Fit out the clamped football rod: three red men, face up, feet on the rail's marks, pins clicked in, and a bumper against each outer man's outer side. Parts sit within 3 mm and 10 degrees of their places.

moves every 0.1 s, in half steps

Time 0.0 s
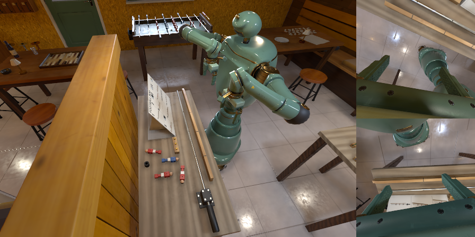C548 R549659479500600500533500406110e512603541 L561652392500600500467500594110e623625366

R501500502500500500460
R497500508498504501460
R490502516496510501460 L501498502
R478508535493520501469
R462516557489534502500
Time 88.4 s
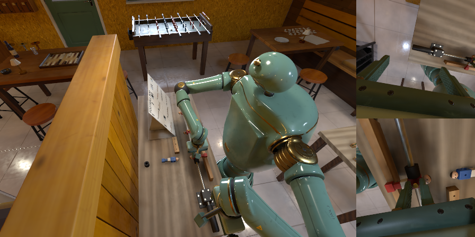C548 R523716368500600499401500484027e504645436 L530652277500600500484500599110e586626241

hold
hold
R501492502500500500522
R501476502
R494464500
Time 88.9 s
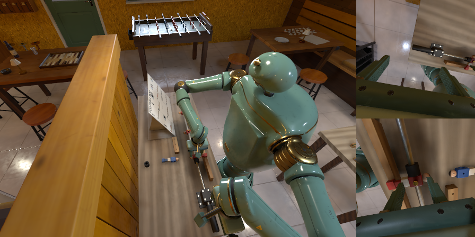C548 R522713368500600499401500484050e503643437 L530652277500600500484500599110e586626241

R482462497497506503500
R462470496494516508500
R432484493486528515500
R404494491479538518500
R382498489470546521500
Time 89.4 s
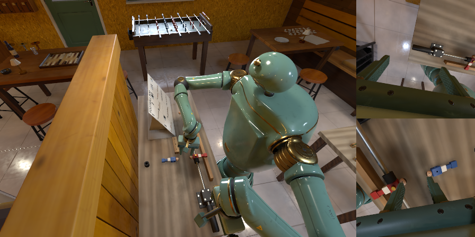C548 R504707366487598488401488510050e503640442 L530652277500600500484500599110e586626241

R366498487466552522500
R362496485462554520500
R362494485458552518500
R362496488455550518500
R369498490455546515500
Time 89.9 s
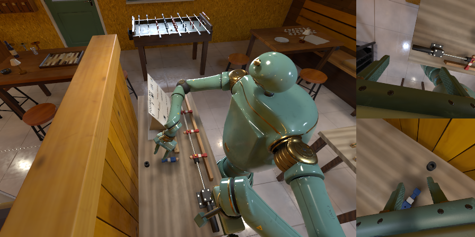C548 R467707363460585466421487560050e506651451 L530652277500600500484500599110e586626241

R386502491458540510500
R410514491464530508500
R439538495474520507500
R466550498486512505500
R486542499
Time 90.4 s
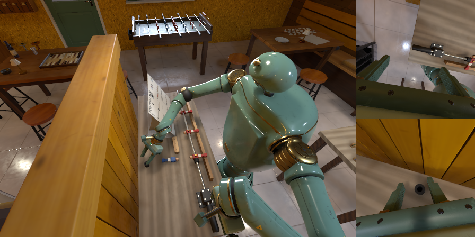C548 R448715361448574457436500577050e511664448 L530652277500600500484500599110e586626241

R499528498
R502514499498500501500
hold
hold
hold
R501504502
